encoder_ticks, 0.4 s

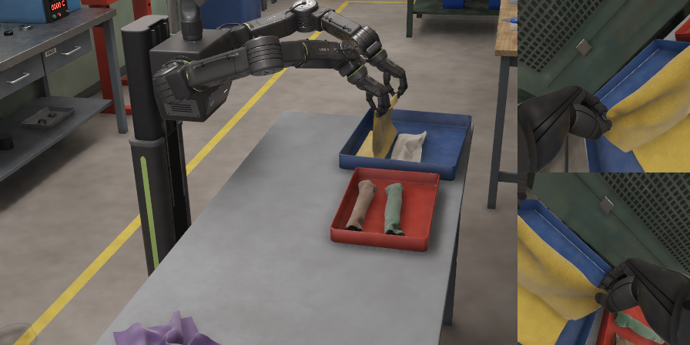R joints 112 10 -114 80 74 -63 80, 628 9 989, 6 0 -100, 100 -5 6, 0, tips 14 36 102, 17 49 104, 3 48 104, -11 45 103, -24 46 92. L joints 107 43 -109 88 72 -54 51, 648 210 975, 5 0 -100, -100 5 -5, 0, tips 13 -38 102, 18 -50 105, 3 -47 104, -11 -46 102, -23 -48 92. Torso joints 658. Base. Camera 953 -2002 1757, -30 85 -43, 95 31 -5
3323,2163,749,2957,2895,1335,2958,0,14,36,102,17,49,104,3,48,104,-11,45,103,-24,46,92,3263,2540,803,3052,2866,1436,2631,0,13,-38,102,18,-50,105,3,-47,104,-11,-46,102,-23,-48,92,658,0,0,2048

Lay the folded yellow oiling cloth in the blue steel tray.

3319,2178,741,3018,2866,1333,3013,0,14,44,99,17,43,102,3,46,104,-11,45,103,-23,46,92,3254,2569,792,3114,2822,1439,2680,0,14,-44,99,17,-44,103,3,-47,104,-11,-46,102,-23,-48,92,658,0,0,2048
